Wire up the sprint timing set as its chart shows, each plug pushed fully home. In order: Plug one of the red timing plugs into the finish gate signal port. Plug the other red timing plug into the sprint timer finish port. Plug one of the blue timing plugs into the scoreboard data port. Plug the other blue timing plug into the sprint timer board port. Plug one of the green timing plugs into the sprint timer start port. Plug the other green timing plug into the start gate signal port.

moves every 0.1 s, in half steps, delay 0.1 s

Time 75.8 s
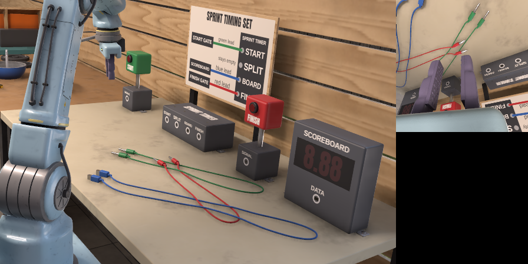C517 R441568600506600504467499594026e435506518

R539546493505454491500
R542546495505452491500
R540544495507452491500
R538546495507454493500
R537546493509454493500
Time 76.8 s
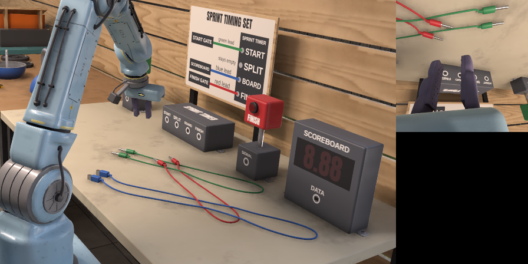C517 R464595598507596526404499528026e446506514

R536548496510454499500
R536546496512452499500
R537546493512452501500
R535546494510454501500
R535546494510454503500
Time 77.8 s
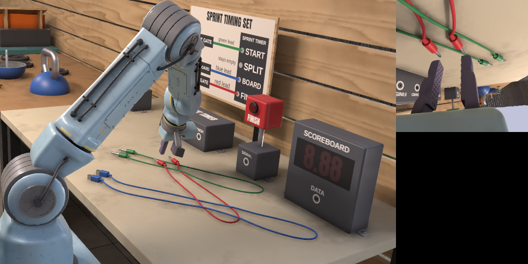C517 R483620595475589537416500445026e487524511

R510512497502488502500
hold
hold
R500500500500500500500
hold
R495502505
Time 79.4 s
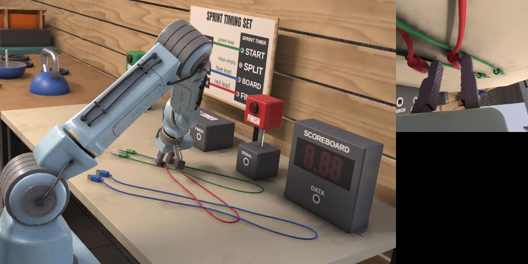C517 R480630600471589536422500437026e494533518

R500502502500500500474
hold
hold
hold
hold
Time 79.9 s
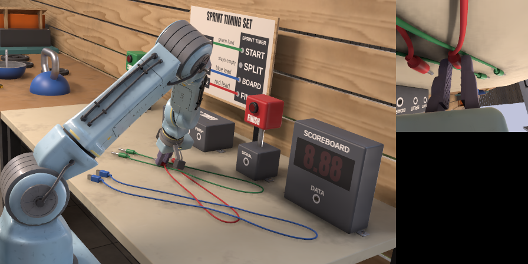C517 R480630600471589536422500437013e494533518

hold
hold
hold
R500486500
R502470500
R511450495500510500500
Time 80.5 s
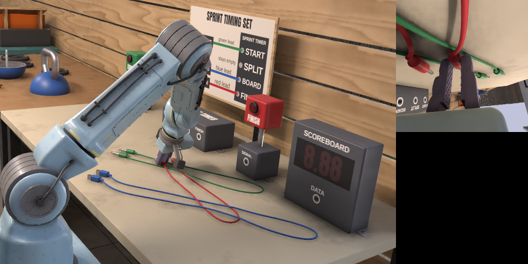C517 R480629600471589536422500437012e494533518

R521442491500524500500
R533458486500536500500
R540482481500544500500
R546494478500550500500
R546494478500550500500
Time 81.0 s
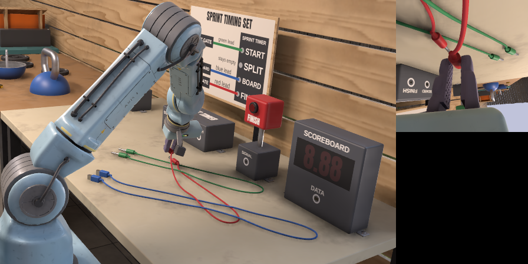C517 R486618598481589542409500459012e487523511

R546496478500550500500
R546496478500548500500
R546496478500548500500
R546496478500550498500
R545496476500550498500
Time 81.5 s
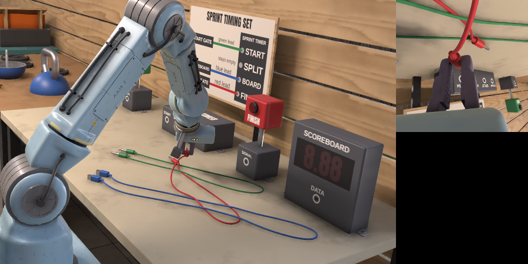C517 R498617592499588547400499500012e478517510

R547496476500550498500
R551500476500548500500
R553502475500548500500
R561508474498550500500
R565512474498550500500
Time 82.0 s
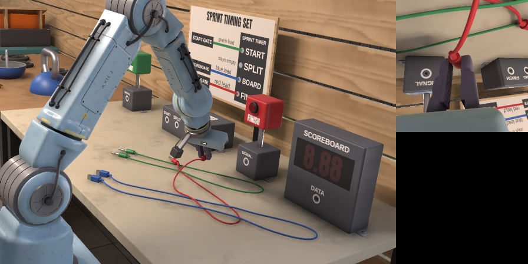C517 R513616585523588541413499549012e468514516

R567516474500546498500
R566516476500542498500
R550514482498530500500
R533510488500520500500
R517506494
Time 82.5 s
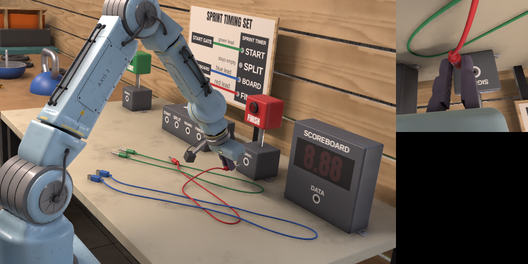C517 R528620579536588529437500578012e466518526

R506502499
hold
hold
R498500514
R496498531500502498500
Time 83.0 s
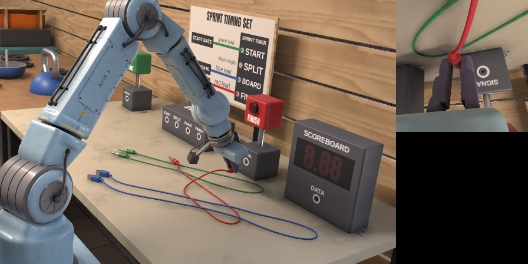C517 R532621578538588527442499582012e466519528

R495498541
R497498543
R506498532
R513500521
R518500514
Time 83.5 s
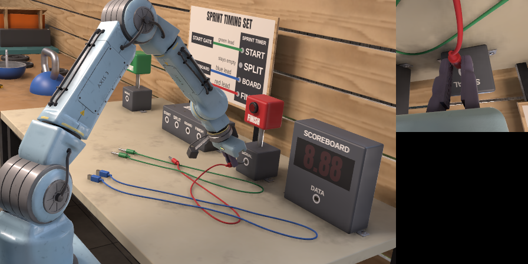C517 R532620588539588527443500582012e463522534

R518500514
R518500514
R520500512
R520500512
R522500515
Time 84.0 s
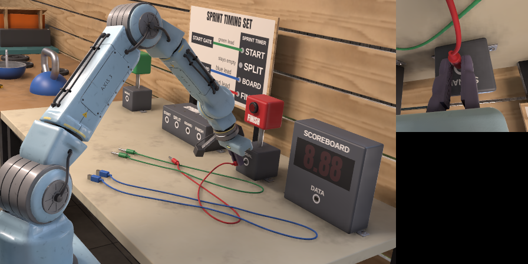C517 R536620591539588527443500582012e466525536

R522498515500500498500
R526500517
hold
hold
R504500501
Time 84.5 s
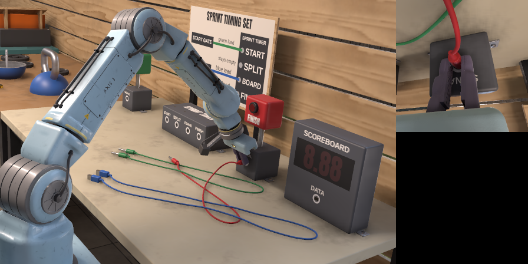C517 R539620593538589526443500582012e468528538

R500500500
R500500498
hold
hold
hold
R500500498500500500513
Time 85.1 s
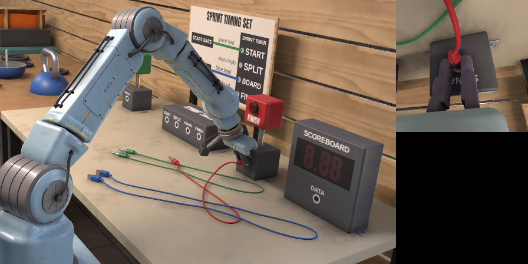C517 R539620593539588527443500582012e468528538

hold
hold
hold
R500500500
R498500502
R496500502
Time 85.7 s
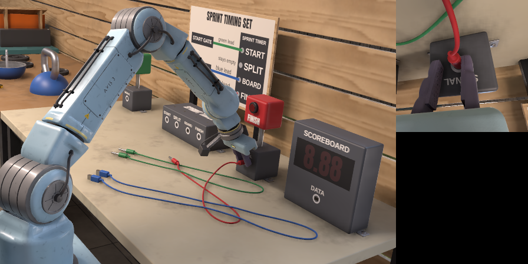C517 R539620593539588527443500582025e468527538

hold
hold
hold
R494486499
R485470494
R464454484500492500500
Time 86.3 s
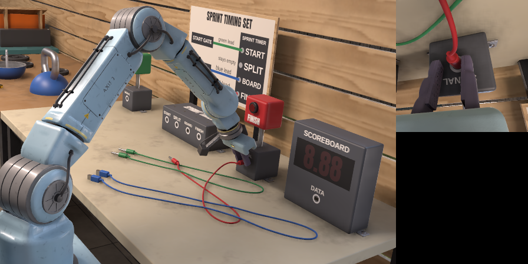C517 R538619593539588527443500582025e467527537

R447452478500484500500
R446470487500470500500
R450498502498456500500
R457514509498448500500
R457514511500448502500
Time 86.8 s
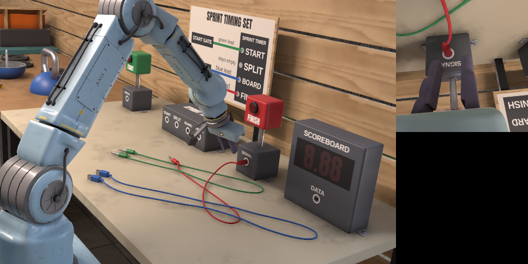C517 R526611590533588534426501568025e464517526

R459514511502448502500
R459516511500448502500
R459516511500448500500
R457516511500448500500
R459516509500448502500
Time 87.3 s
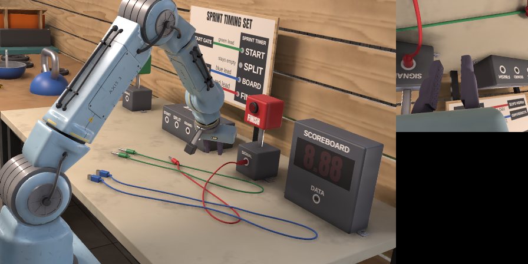C517 R514615593512588545403501524025e476518516

R457516509500448502500
R459516509502450502500
R457516509500450500500
R463516507500452500500
R463514509500456502500
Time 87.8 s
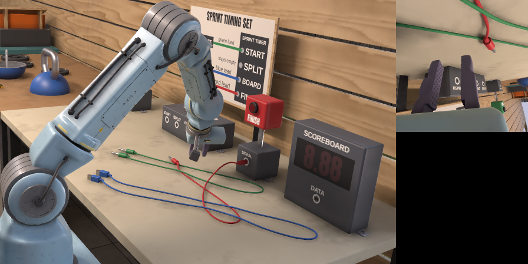C517 R503619596490588546403501477025e488524511

R474510505500468502500
R482506502500478500500
R492502501500490500500
hold
hold
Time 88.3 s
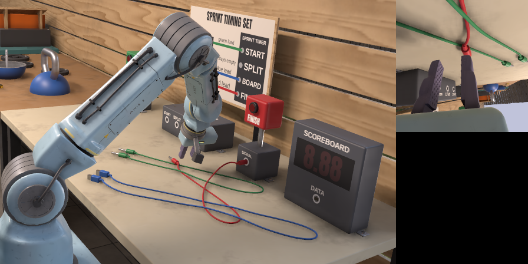C517 R496622597478588541413501451025e493529511

R500500500500500500500
hold
R493504507
R484506516500498500500
R471512526
R467516530
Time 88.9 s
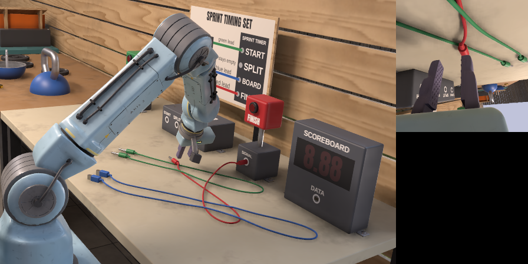C517 R494623599477588541413500450025e493529513

R475522523
R487526512500498500500
R497522504
R502516504
R502508502
